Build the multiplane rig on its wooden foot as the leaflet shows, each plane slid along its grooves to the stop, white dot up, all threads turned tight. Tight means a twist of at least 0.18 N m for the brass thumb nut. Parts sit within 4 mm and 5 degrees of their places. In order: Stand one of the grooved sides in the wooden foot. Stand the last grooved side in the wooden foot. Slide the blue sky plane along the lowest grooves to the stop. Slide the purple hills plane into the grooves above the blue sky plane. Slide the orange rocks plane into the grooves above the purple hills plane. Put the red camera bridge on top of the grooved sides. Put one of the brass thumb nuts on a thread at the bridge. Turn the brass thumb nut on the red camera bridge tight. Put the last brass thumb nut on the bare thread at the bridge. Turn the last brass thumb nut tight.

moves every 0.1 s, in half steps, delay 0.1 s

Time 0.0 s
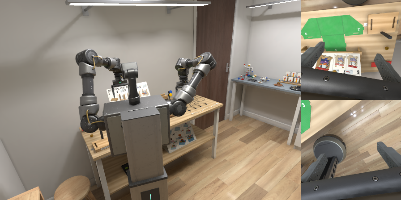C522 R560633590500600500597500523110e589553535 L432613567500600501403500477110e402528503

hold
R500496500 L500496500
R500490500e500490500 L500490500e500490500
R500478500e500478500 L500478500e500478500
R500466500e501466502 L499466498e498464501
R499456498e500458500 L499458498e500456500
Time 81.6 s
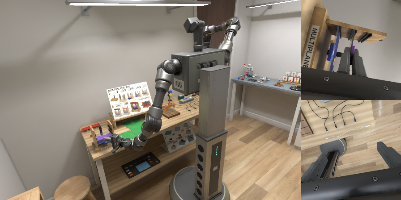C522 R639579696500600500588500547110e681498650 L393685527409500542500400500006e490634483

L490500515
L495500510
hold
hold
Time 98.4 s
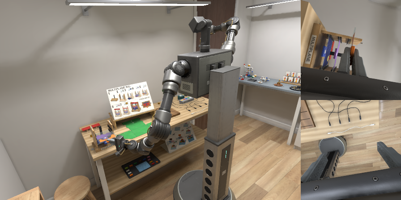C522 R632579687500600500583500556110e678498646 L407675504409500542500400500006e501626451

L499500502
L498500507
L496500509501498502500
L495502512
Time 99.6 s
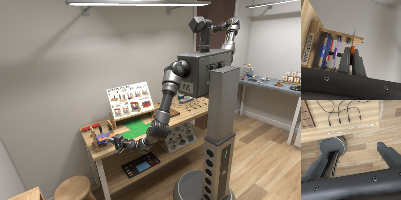C522 R632579687500600500583500556110e678498646 L404675509409499542500400499006e499629455

hold
hold
L488500516
L478500533
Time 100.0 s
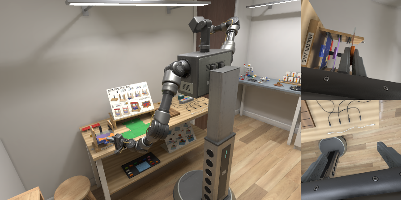C522 R632578687500600500583500556110e678498646 L403675510409499542500400499006e499629456

L467500551
L464500556
L463500559
L466500556
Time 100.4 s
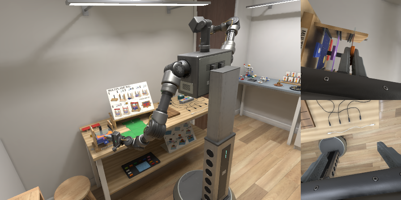C522 R632579687500600500583500556110e678498646 L396675521409500542500400500006e494632463

L474500545
L482502530
L487502520
L490502515
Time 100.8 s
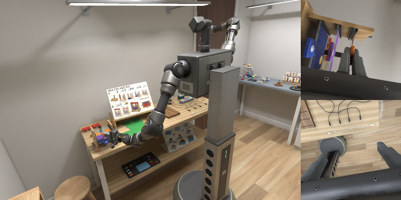C522 R632579687500600500583500556110e678498646 L392675528409499542500400500006e491634469

hold
L496502507
L496502507
hold
L495502510
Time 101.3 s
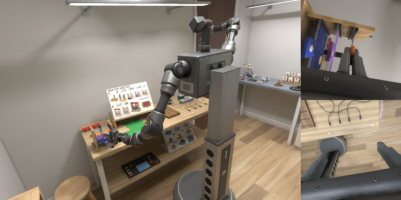C522 R632578686500600500583500556110e678498646 L392675528409499541500400500006e491634470

R499500502
hold
L499502502
hold
